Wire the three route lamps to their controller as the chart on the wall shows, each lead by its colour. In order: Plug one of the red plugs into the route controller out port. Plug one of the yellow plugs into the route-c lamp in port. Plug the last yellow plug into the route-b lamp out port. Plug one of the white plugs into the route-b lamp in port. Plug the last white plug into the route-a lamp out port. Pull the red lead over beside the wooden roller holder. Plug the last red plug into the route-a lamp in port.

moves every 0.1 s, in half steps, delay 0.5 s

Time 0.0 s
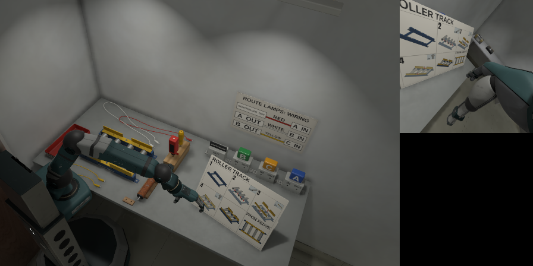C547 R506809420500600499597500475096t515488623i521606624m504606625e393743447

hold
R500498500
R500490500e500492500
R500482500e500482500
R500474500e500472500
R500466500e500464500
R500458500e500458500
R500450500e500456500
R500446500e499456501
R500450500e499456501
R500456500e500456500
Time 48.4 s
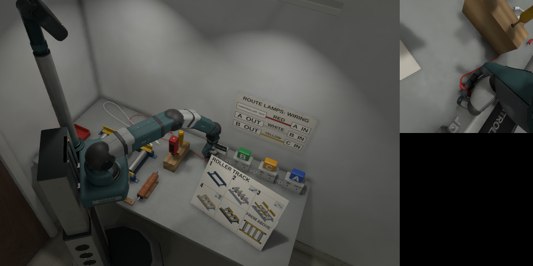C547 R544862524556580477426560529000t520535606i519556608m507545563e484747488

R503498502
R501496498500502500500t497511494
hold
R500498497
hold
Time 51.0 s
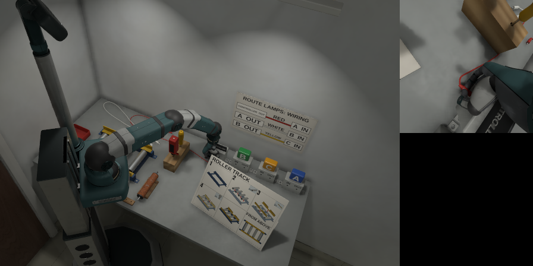C547 R545862525556580477426560530000t520536606i519556608m507545563e484748488

R505490514506488492500
R507488515506488492500
R506490515505492494500
hold
R508492513501498498500
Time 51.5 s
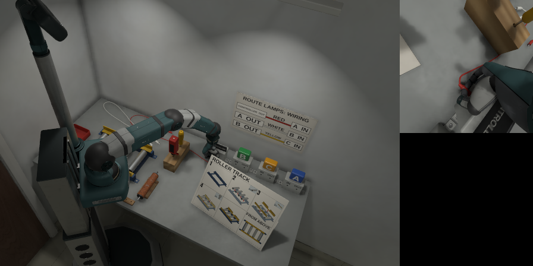C547 R545862525559579482426561527000t521536606i519555608m507545563e484747488

R506492515
R506492515
hold
R506494515
hold
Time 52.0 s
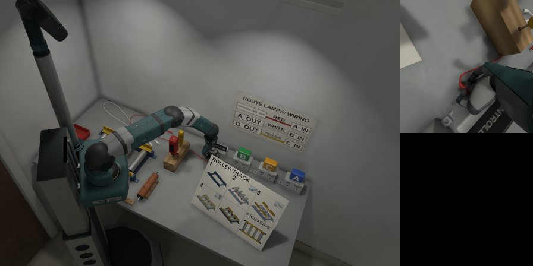C547 R545861526563577488427564524000t522536607i520556608m507545563e484742488

hold
R502494504
R500494497
R498496493
R496496492500502500500
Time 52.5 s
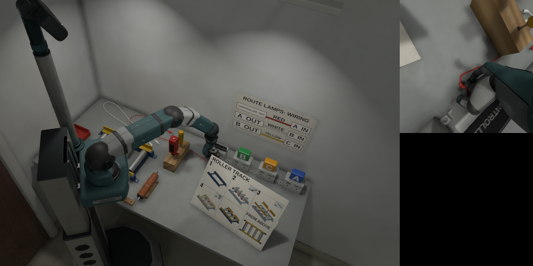C547 R545861527563577489427564524000t522536607i519556609m506545563e484742488

R495496494t500516489i503483488
hold
hold
hold
R498498499
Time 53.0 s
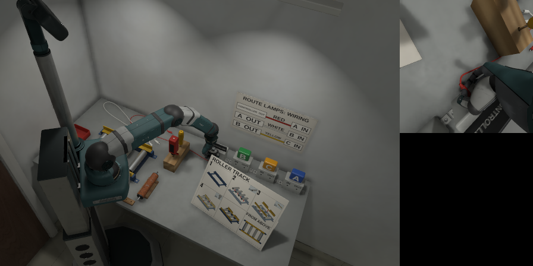C547 R545860526564576489427564524000t520536607i519556609m507545563e484741488

hold
hold
hold
R500498500
hold
hold
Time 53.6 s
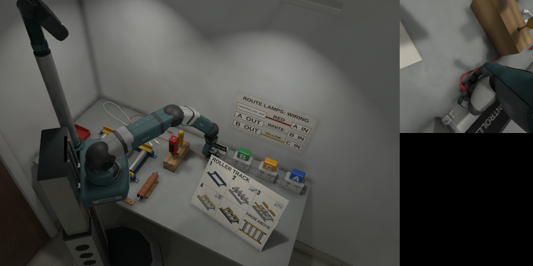C547 R545860526563577488427564525000t519536607i518556609m507545563e484741488

R498498499
R500500500
hold
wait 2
Rt502514491i503486490
Rt500505497i501494497
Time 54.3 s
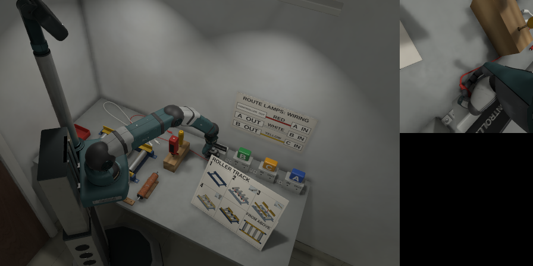C547 R545860526563577488427564525000t519536607i518556609m507545563e484741488

Rt500499500i500501500
Rt500497500i500503500
Rt500495501i500505500
Rt499492501i499510499m500499505
Rt498495500i498507499m500500506
Rt498498499i499503499m500500506
Rm500500506
Rm500499505
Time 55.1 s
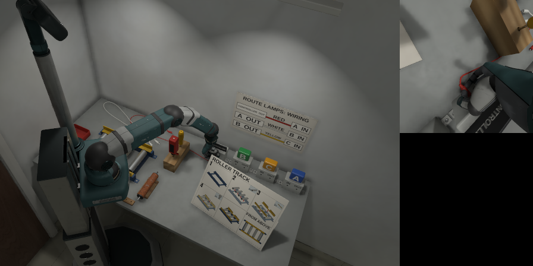C547 R545860526563576488427564525003t520534607i519559609m507545563e484741488

hold
hold
R488482493
R474462488m500500501
R467440488501504498500
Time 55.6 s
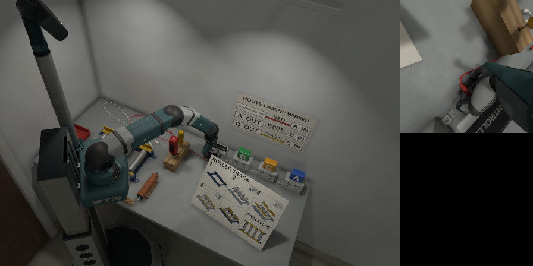C547 R545860526563576488427564525012t518528607i517566608m507544572e484741488

R462428487504512498500
R457422491507522498500
R452424494510528497500
R450430497511532496500
R451434499512534497500
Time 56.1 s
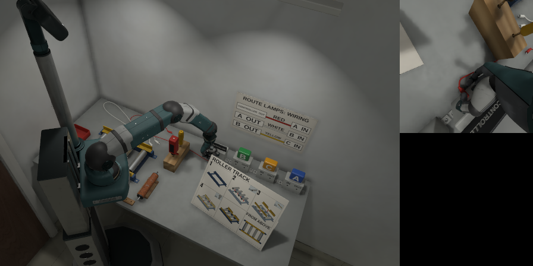C547 R542855525564576489427564525011t518528606i517566608m507543574e483735488

R451438499511534498500
R453440500513532500500
R452440501513532500500
R449440502516532499500
R447442501516532499500
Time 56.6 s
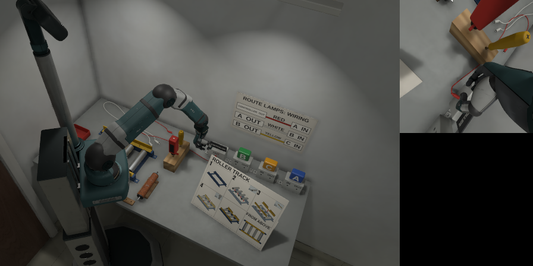C547 R530836523563575481438564546011t518528606i517566608m507543574e476711485

R446442502516530502500
R443442503516530502500
R443442503518530503500
R446446502518528503500
R452452501515524504500
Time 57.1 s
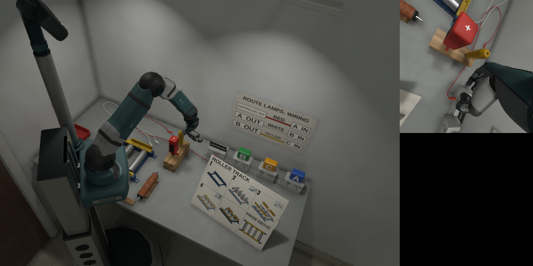C547 R517820523557577473456557570011t518528606i517566608m507543574e465694481

R463464503510516503500
R473476503508512503500
R486488502
hold
hold
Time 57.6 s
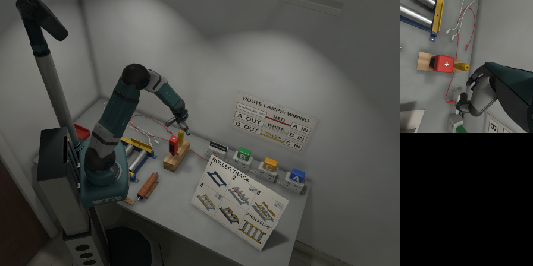C547 R502805523548583471476544587011t518528606i517566608m507543574e452680473

hold
B497500503
B487500514
B474499529
R493498500 B461499543
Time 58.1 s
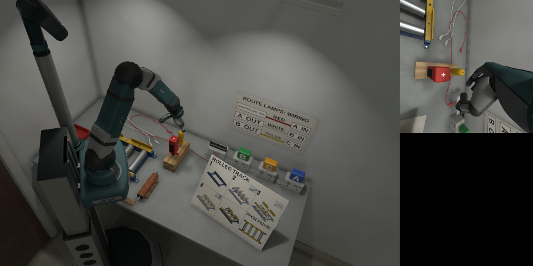C547 R497801523545585471482540590011t518528606i517566608m507543574e447676469

R490496500 B450498553
B441497563
B437496570
B437496570
B438496568
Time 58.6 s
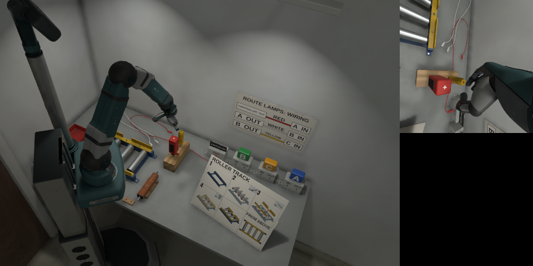C547 R485801527546585474476540589011t518528606i517566608m507543574e440676470

B444497561
B453498551
B465498539
B478499525
R505502502 B490500509
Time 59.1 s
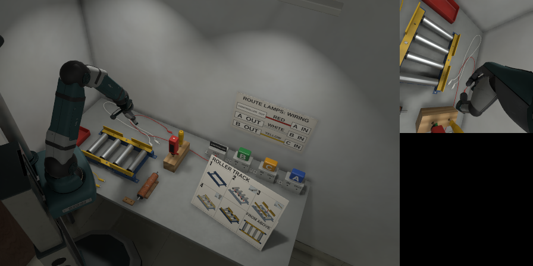C547 R429801532551585486456540580011t518528606i517566608m507543574e401676466

R505502502 B496500493
B495500479
B490500465
R499498498 B486500451
B483501439
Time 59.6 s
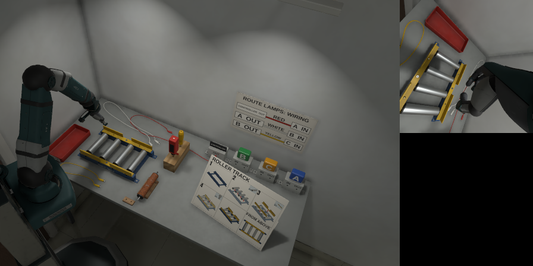C547 R395800528553585494445540573011t518528606i517566608m507543574e374676458

R503500498500502500500 B481501430
B479501426
B479501423
B479501422
B479501426
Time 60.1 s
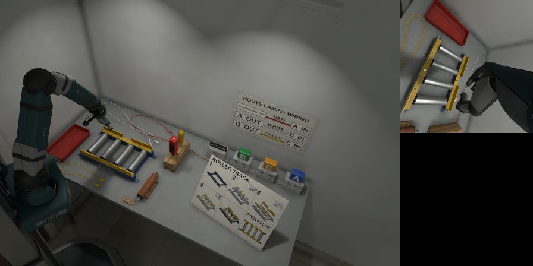C547 R406801519552585488454540579011t518528606i517566608m507543574e376676453

B481501433
B484501441
B487501454
R502502501 B491500469
B495500484
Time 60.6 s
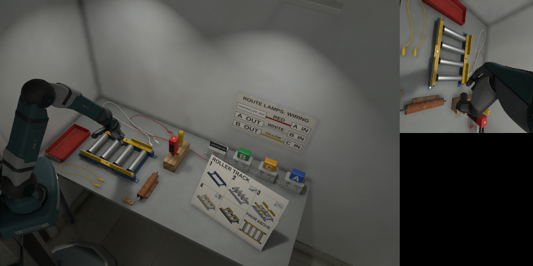C547 R426801494546585474477540589011t518528606i517566608m507543574e379676439

R499500502
hold
hold
hold
R498502499 B500500500
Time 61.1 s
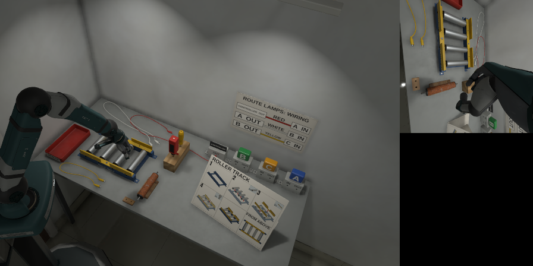C547 R435801476541585467492540591011t518528606i517566608m507543574e379676429

R487514502504506500500
R476532505508512502500
R461550507511518504500
R450564510518524506500
R440574511519526507500
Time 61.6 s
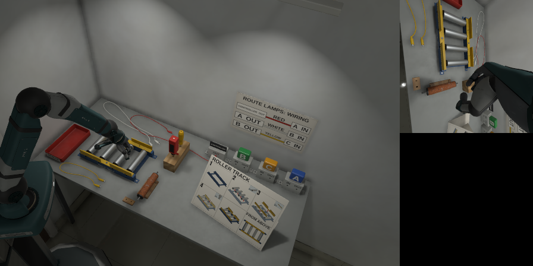C547 R435801476541585467492540591011t518528606i517566608m507543574e379676428

R437578512521528508500
R436580511523528509500
R436582511524528510500
R435584513523526511500
R433584512523524511500
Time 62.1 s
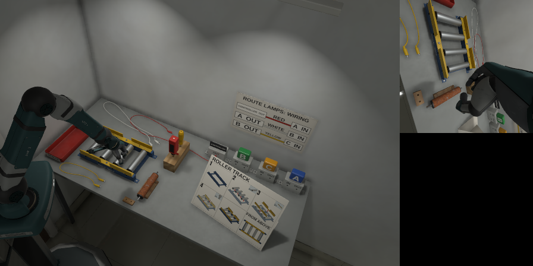C547 R426813478533589470506530595011t518528606i517566608m507543574e381679433

R436586511522524513500
R438588510522522513500
R450586510519518511500
R462580506514512508500
R477566503509508505500
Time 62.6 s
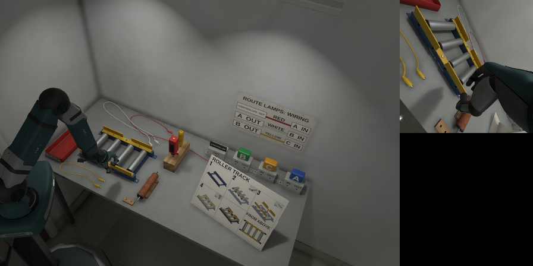C547 R409835481519597482528512595011t518528606i517566608m507543574e385691447

R489546503
R495524501
R498508499500500500500
hold
hold
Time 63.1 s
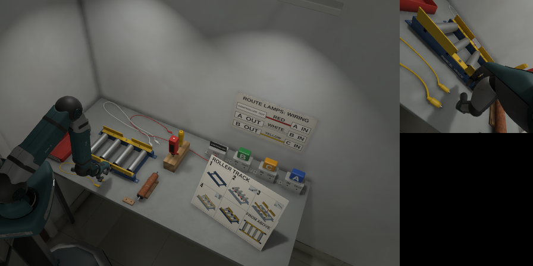C547 R396857483507600496542501591011t518528606i517566608m507543574e388714463

R494502503500498500500
R484508507500496500500
R476512509500492500500
R471516511500492500500
R472522512500492500500
R479526513500494500500
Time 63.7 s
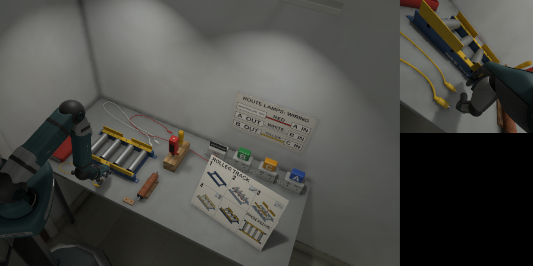C547 R396861484506600497543500590011t518528606i517566608m507543574e388721466

R491524516500496500500
R502518517
R504514514
R502512508
hold
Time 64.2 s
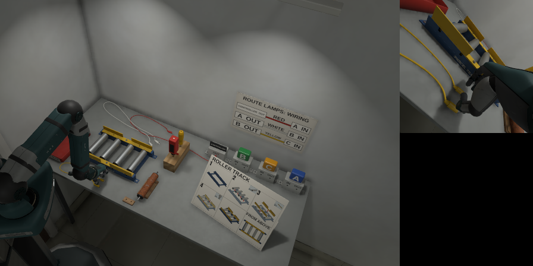C547 R390865486506600497537500593011t518528606i517566608m507543574e384725469

R500506500
hold
hold
hold
hold
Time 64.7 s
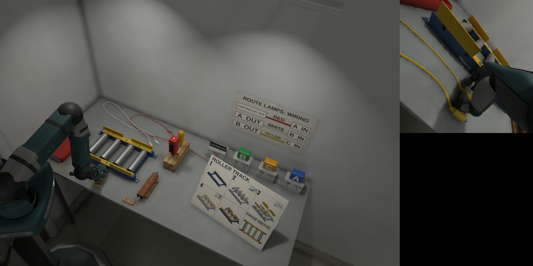C547 R389870490506600497536500593011t517529606i517566608m507543574e383729471

hold
Rt500505500i500495501
R498500499
hold
Rt500502500i500495500
